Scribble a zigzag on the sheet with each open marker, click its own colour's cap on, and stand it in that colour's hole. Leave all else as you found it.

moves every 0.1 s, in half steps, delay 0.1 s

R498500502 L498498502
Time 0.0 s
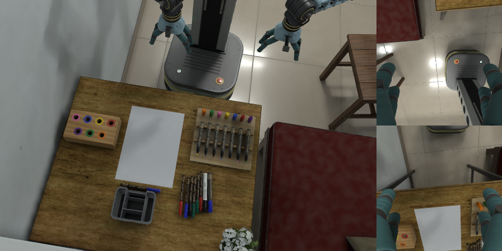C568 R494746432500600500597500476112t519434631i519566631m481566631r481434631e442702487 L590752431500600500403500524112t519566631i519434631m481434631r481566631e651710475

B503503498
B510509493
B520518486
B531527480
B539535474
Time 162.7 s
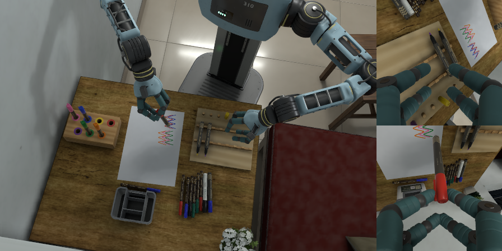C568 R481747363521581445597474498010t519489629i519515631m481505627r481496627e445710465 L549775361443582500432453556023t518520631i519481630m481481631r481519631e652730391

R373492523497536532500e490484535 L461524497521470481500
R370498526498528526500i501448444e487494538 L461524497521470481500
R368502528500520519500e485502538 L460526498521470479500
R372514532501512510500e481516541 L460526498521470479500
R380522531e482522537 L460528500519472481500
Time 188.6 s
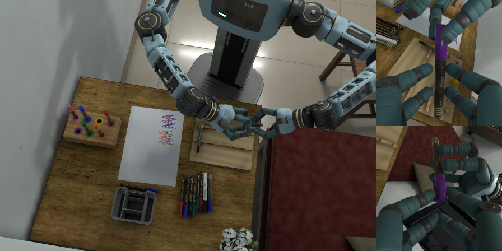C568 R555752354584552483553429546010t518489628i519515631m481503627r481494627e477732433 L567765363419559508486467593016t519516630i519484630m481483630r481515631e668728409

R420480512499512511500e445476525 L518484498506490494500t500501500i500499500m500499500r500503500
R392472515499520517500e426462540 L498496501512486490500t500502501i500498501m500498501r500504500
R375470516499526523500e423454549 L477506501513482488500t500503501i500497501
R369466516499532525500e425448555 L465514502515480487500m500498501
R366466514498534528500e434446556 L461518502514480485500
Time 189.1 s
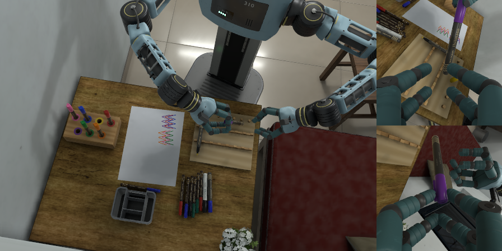C568 R536747355576559473565435540010t518489628i519515631m481503627r481494627e466726439 L568763362422562505476463590020t519518631i519482631m481482631r481519631e669727411

R366464514499534530500e444444557 L463516501516478485500
R366466514499534530500 L461516502516478485500t500501500
R367466516501534529500 L461516502514478485500
R366466514501534529500 L461516502515478487500
R366466514499534530500e473458548 L461516502514478485500
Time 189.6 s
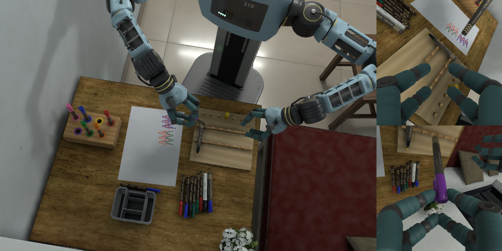C568 R508741357553572456585451521010t518489628i519515631m481503627r481494627e453716451 L560767362429570501458456580022t519519631i519481631m481481631r481519631e664730404

R368466514499534530500e478460544 L461516502515478487500
R368466514499534530500e482464543 L461518502514478485500
R368466514499534530500e488468535 L461518502514478485500
R368466514499534530500e491470532 L463518501516478485500
R368466512499534530500e494474529 L463516501517478486500
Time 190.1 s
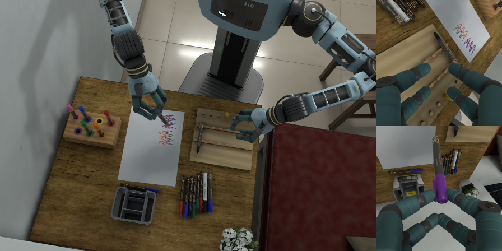C568 R479734359525580445595470500010t518489628i519515631m481503627r481494627e448708461 L552772361436577499442453567023t519520631i519481631m481481631r481519631e657731396

R368466512498534528500e496476522 L463516501515480487500
R368470512500532527500e499482517 L461518502514480485500
R366478512500526521500e498492513 L461518502514480485500
R364484513500518515500e496502508 L461518502514478485500e448498466
R361492512499510509500e494510502 L461518502515478487500
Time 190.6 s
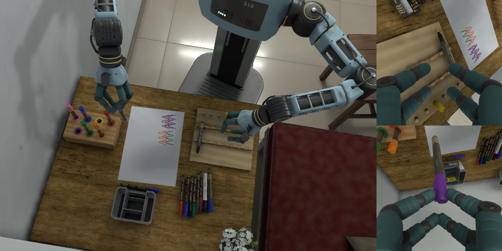C568 R454729360500581442597486480010t518489628i519515631m481503627r481494627e446703466 L545775361444583500430453553023t519520631i519481631m481481631r481519631e648733388

R361496512e498514492 L463518501514478485500
R359500512e503514482 L463518501516478485500
R363502511 L463516501516478485500
R371508511 L462516499515478487500
R390522509 L462518499515480487500
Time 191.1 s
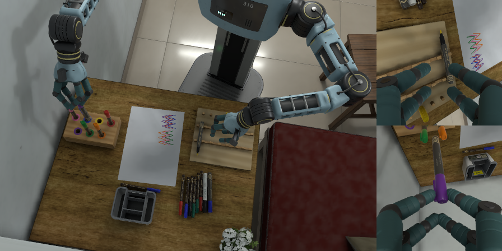C568 R421728362495581442596489476010t518489628i519515631m481503627r481494627e446706465 L537780361454589502417456534023t519520631i519481631m481481631r481519631e637732382

R423548507501500502500 L462518499515480487500
R456574505 L463522501515480487500
R480598504 L465530502511482488500
R495606504 L468540504508486491500
R501598504e479540521 L474542504
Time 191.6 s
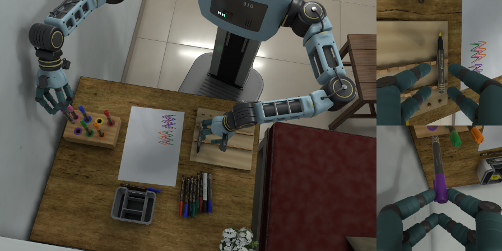C568 R408741363494581442597490476010t518489628i519515631m481503627r481494627e447712461 L529785360462592505409462517023t519520631i519481631m481481631r481519631e625733378

R505584503e486532517 L480538504
R505558503 L490524503
R505536503
hold
hold
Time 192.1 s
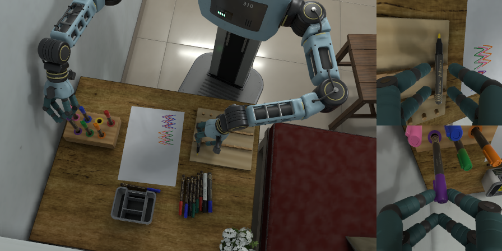C568 R408755363494581442597490476010t518489628i519515631m481503627r481494627e443718465 L525791361463593506408463514023t519520631i519481631m481481631r481519631e620736377

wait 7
R504498501 L504500501
hold
hold
hold
R503498503
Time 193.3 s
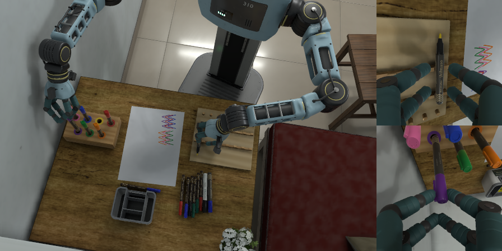C568 R408756363494581442597490476010t518489628i519515631m481503627r481494627e443719465 L526791361463593506408463514023t519520631i519481631m481481631r481519631e620736377

hold
Ri501448444
L501500502t500497500i500505499m500505499r500495499
R500500500 L500504500t500487495i500520492m500520492r500481492
R500504500 L496512501t500495498i500509497m500509497r500492497
R500510500 L492522502t500486494i500521490m500522490r500479490
R500512500 L489530504t500505503i500491504m500491504r500509504
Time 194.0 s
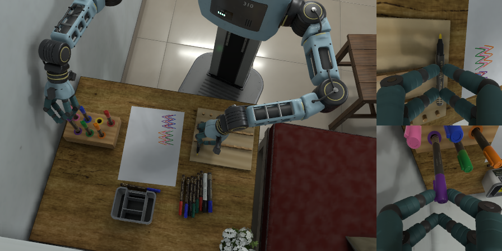C568 R408756363494581442597490476010t518489628i519515631m481503627r481494627e443719465 L525792361463593506408463515002t519511628i519493627m481493627r481508627e620736377

R501512502 L487534504500500500500i500489505
R503508501 L489532504
L493524504m500494502
L497514503r500502501
Ri501448444 Lt500501500
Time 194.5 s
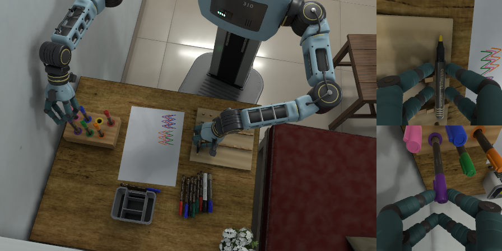C568 R408758363494581442597490476010t518489628i519515631m481503627r481494627e443720464 L523799361463593506408463514015t519516631i519484631m481484631r481516631e617739377

Ri501448444
Ri501448444
Ri501448444
Ri501448444
Ri501448444 Lt500496500i500505500m500505500r500495500
Ri501448444
Ri501448444 Lt500496500i500505500m500505500r500495500
Ri501448444 Lt500493497i500512495m500512495r500488495
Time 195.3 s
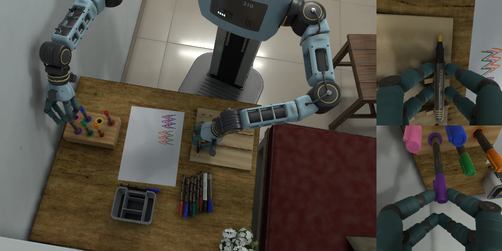C568 R408758363494581442597490476010t518489628i519515631m481503627r481494627e443720464 L522799361463593506408463514012t519514631i519486631m481486631r481514631e617739377

Ri501448444 Lt500477487i500535477m500535477r500465477
Ri501448444 Lt500464473i500548453m500548453r500451453
R503500503i501448444 Lt500462469i500550444m500550444r500450444
R503504503i501448444 L501490502t500463471m500549445r500451446
R503512503498500501500i501448444 L501480502
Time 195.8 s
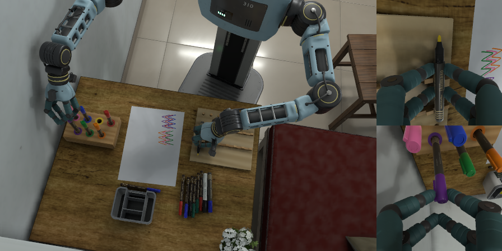C568 R408758363494581442597490476010t518489628i519515631m481503627r481494627e443720464 L522799361463593506408463514007t519511629i519489631m481489630r481512630e617739377

R503522503499500503500i502448444 L503462501t499464472
R506532505i502448444 L503450501
R506534506499500503500i502448444 L503450501
R508532504i502448444 L501460502
R504524505i502448444 L501476502
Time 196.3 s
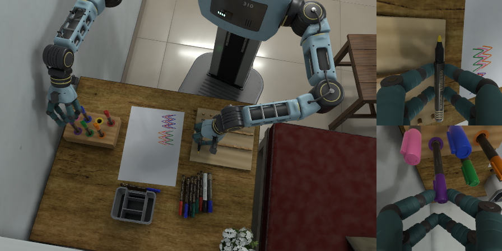C568 R408763363493581441597491476010t518489628i519515631m481503627r481494627e442722466 L522792361463593506408463514007t518511629i519489631m481489630r481511630e617737377

R503514503499500503500i502448444 L503488501
Ri502448444 L503496501
R503502501i502448444
Ri502448444
Ri502448444
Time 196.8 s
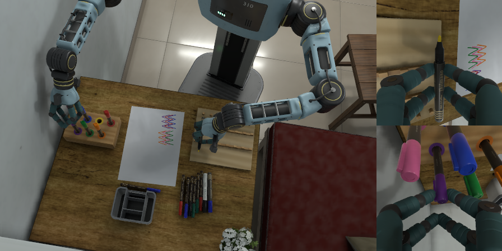C568 R408767363492580441597492476010t518489628i519515631m481503627r481494627e441723467 L522789361463593506408463514007t518511629i519489631m481489630r481511630e617735377

Ri502448444
Ri502448444
Rt500521488i502465478m500474480r500527480 L499498503503500501500
Rt500499500i500499500m500501500r500501500 L497498505504498501500
Rt500498500i500502500m500502500r500498500 L492496509509496503500
Rt500496500i500504500m500504500r500496500 L485494513516492505500
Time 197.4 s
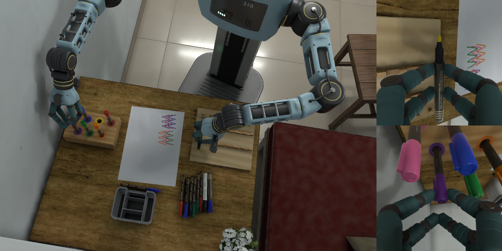C568 R408767363492580441597492476013t518487629i519517631m481505628r481493628e441723467 L522789362463593507408462513007t518511629i519489631m481489630r481511630e617736377

Rt500497500r500496500 L479492515521490506500
Ri500502499m500502500 L478492517525488507500
R503494503m500507501r500495501 L478492517525488507500
R503488503t500498501i500501500m500510502r500493502 L477492520525488507500
R508474504500498500500t500497502m500510503r500493502 L477492520525488507500
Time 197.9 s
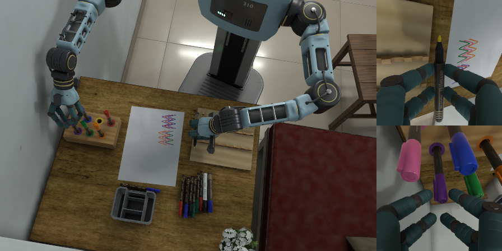C568 R408767363492580441597492476020t518484629i519520631m481509628r481488628e441723467 L518788364459589517409458502007t518511629i519489631m481489630r481511630e615737377

R512460505503496501500t500496502m500508502r500494502 L477494520526486509500
R524458511505488503500r500496501 L477494520526486509500
R541466519511476507500m500503501r500497501e500478506 L477492520526488509500t501465473i500549444
R558482526513466508500e496482514 L479492519525488507500
R570492529516458512500e496484514 L479492519525488507500
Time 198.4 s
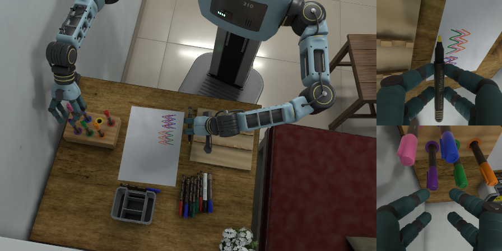C568 R412760365495582443599495484024t518480631i519521631m481520631r481481631e441721469 L512786369451582530413454484007t519511629i519489631m481489630r481511630e612740377

R575498531518456511500 L477492520525488507500
R577502533519454513500 L477494522526488509500
R577502533521454512500 L477494520524488509500
R579502532519454513500 L477494520526486509500
R579500532520454511500 L477492520525488507500
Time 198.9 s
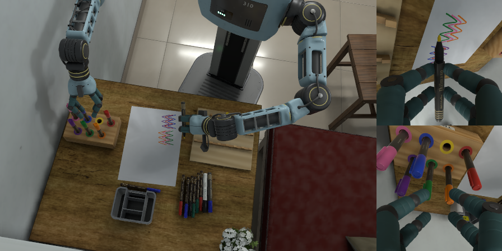C568 R428760372504589454599504515025t518480631i519521631m481520631r481480631e440718472 L506785373444573540418453468007t519511629i519489631m481489630r481512630e610744378

R579502532520454511500 L477494522525488507500
R577502531520454511500 L474500523521490506500
R578502530519454513500e507484489 L468508527518490505500
R578502530519454513500 L461522531512494505500
R579502532519454513500 L455532537
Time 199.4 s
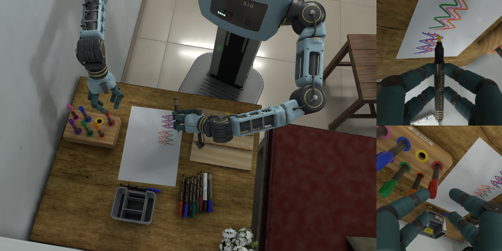C568 R443761378508594468588508547025t518480631i519521631m481520631r481480631e440716473 L500785378437563546422457454007t519511629i519489631m481489630r481512630e607748379

R574512529520454511500 L454540540
R567528527520454511500 L456542539
R555558521520454511500 L464538532
R542590512519454513500 L477532522
R529616506519454513500e514536458 L489526512
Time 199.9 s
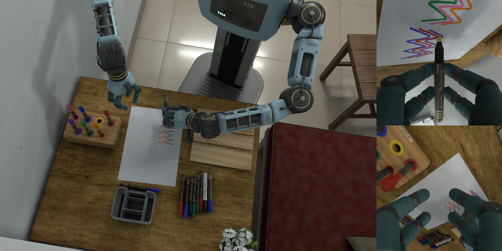C568 R457767384507598484567507574025t518480631i519521631m481520631r481480631e441715469 L491793385437562547423457453007t519511629i519489631m481489630r481512630e600752381

R521632502519454513500e519540452 L497518505
R518632503518458511500e522542449 L501510502
R516624503514462510500e521546454
R513604502511472507500e519540467
R509580501506484505500
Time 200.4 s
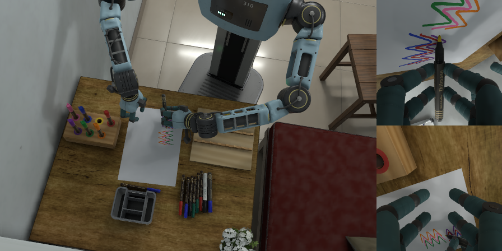C568 R461794385502600498541501591025t518480631i519521631m481520631r481480631e445723460 L490796386436562546423456453007t519511629i519489630m481489630r481512630e598754382

R504554501 Lt499465474i500549443m500549444
R503532501
R501514502
hold
hold
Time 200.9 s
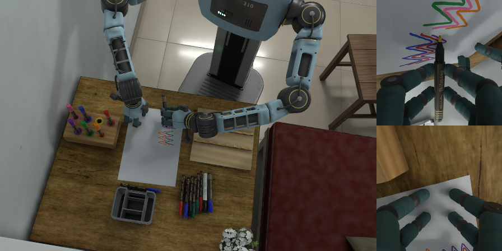C568 R462803385500600500536500593024t518480631i519521631m481520631r481480631e447728457 L490796386436562546423456453007t519511629i519489630m481489630r481511630e598754382

R501504502500500500500 L469500510
Rr500499500 L445500517
Rt500499500m500501500 L443500520
L471500513
L519500515e523496493
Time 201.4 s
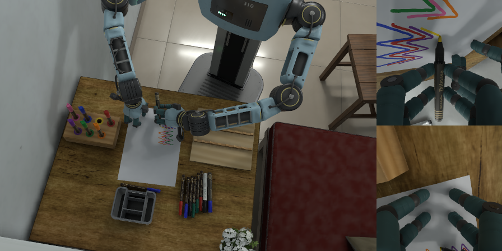C568 R462803385500600500536500593024t519480631i519521631m481520631r481480631e447728457 L483796388437562546423456453007t519511629i519489630m481489630r481511630e591754384

Rt500499501 L555500516
Rr500499501 L557500516
L531500511502500499500
L482500516
L448500520
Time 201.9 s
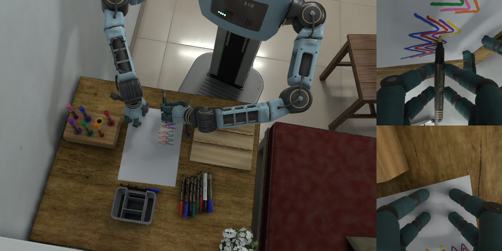C568 R462803385500600500536500593024t519480631i519521631m481521631r481480631e447728457 L490796390436562546424456453007t519512629i519489630m481489630r481511630e599753382

L447500519
L473500513
L521500512
L555500516
L555500516
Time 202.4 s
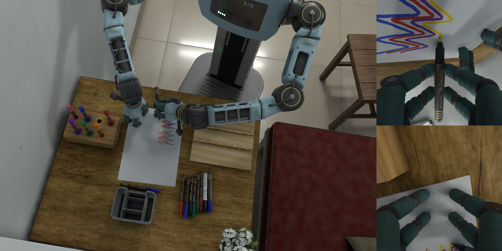C568 R462803385500600500536500593024t518480631i519521631m481521631r481480631e447728457 L484796393437562546423457453007t519512629i519489630m481489630r481511630e593753383

L531500511
Rt500498500 L481500514
L447500519
L447500519
Rr500498500 L473500513
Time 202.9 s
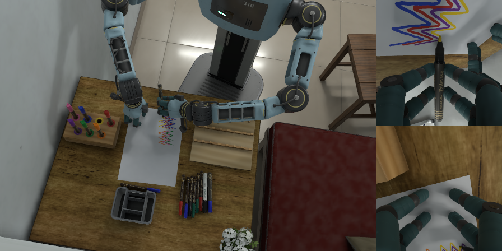C568 R462803385500600500536500593025t519479631i519521631m481521631r481480631e447728457 L486796396437562546423457453007t519511629i519489630m481489630r481511630e596753382

L521500512
Rt500499501 L555500516
L555500516
L537498512
Rr500500501 L514486504
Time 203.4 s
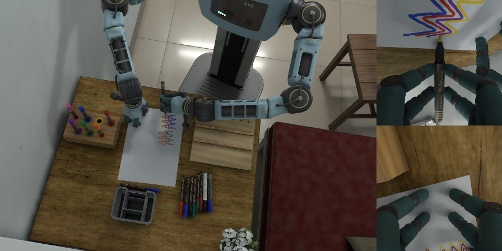C568 R462803385500600500536500593025t519479631i519521631m481521631r481479631e447728457 L489796399436562546424456453007t519512629i519489630m481489630r481511630e599753382

Rr500501500 L508470500498502501500
R501496502 L520446490492506502500
R503484501 L542432481485510507500
R509456501499500498500 L568426468474516512500
R520428502498498494500 L588428460467520515500
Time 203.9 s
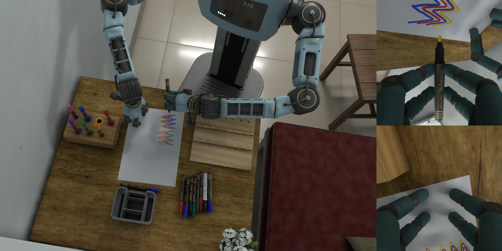C568 R462802385500600500536500593026t519479632i519521631m481521631r481479631e447727457 L493789398437563545423454456007t519511629i519489630m481489630r481511630e604750380

R549422502496496487500t500501499 L601430454461524516500
R580434502493494477500e497482505 L605434453461524516500t500465475m500549443
R607454500490492469500e500492500 L605434453459526517500
R624466501489490466500 L605436453459526517500
R633474503490490461500 L605436453459526515500
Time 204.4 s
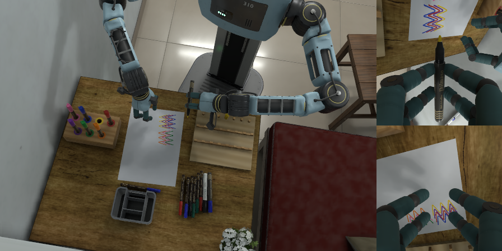C568 R475789385513599496532500595025t519479631i519521631m481521631r481479631e445723459 L514774388435567537425436485007t519511629i519489630m481489630r481512630e623742379

R635476502490488461500 L605440453460526514500
R635478502489488459500e507522487 L604452451460526514500
R635478502489490459500e510520484 L604466451461526516500
R637478501488490460500e511520482 L604484451459526517500
R637480502488490462500 L605496453459524517500
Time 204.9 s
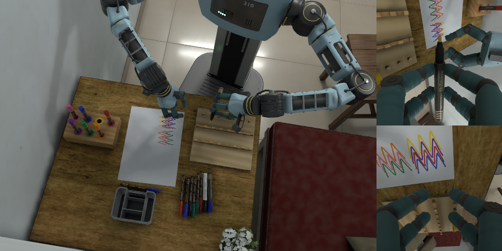C568 R504784385540591491525499597025t519479631i519521631m481521631r481479631e446726458 L536763378434569528433428518007t519511629i519489630m481489630r481512630e643736385

R632484501490490468500 L607504452459524517500
R628492502492494473500 L605506453459524515500
R624504501495496483500e534518460 L602508451459524515500
R620512502496498489500e542510453 L597508455460524514500
R614516502e549504449 L580506462468520512500
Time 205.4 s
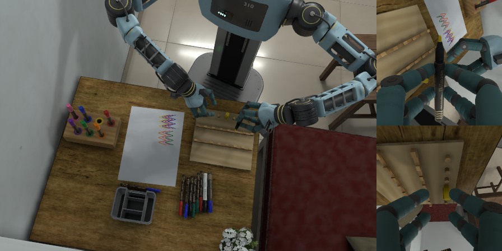C568 R531782385556582489519500598025t519479631i519521631m481521631r481479631e451731452 L558764367429568519447431550007t519511629i519489630m481489630r481512630e659733398

R607518502e552502450 L561504473478516509500
R587516502e546502459 L535502485487508504500
R563512501e540506467
R536506501
R518502503
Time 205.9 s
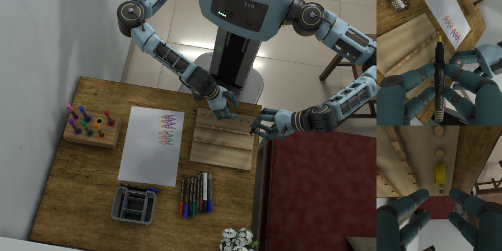C568 R550785385558581489519500598025t519479631i519521631m481521631r481479631e461731442 L568765362427567516455436563007t519511629i519489630m481489630r481512630e665730404

hold
hold
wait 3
R495500504 L497498503
hold
hold
